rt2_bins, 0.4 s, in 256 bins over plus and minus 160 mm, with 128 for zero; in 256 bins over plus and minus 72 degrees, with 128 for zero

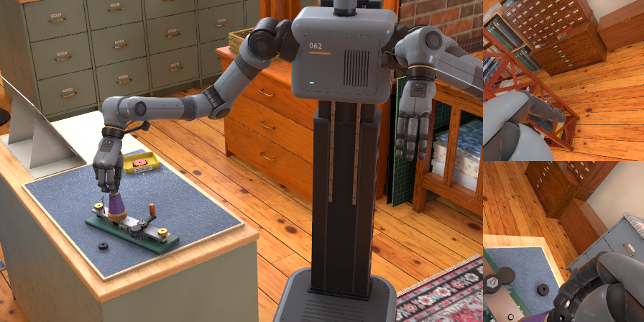R 438 -596 155, -1 0 -100, 100 -3 -1, 20, tips 17 30 123, 25 67 124, 6 65 124, -13 41 58. L 557 214 432, 0 1 -100, -100 1 0, 96, tips 17 13 122, 29 -106 123, 6 -107 125, -18 -107 121. Base. Camera 1977 252 1094, -85 -26 -45, -27 96 -3

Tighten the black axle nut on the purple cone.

0 129 128 127 128 127 37 243 127 131 127 128 127 128 128 127 128 128 128 128 128 128 128 128 128 128 0 128 128 128 128 128 128 128 128 128 128 128 128 128 128 128
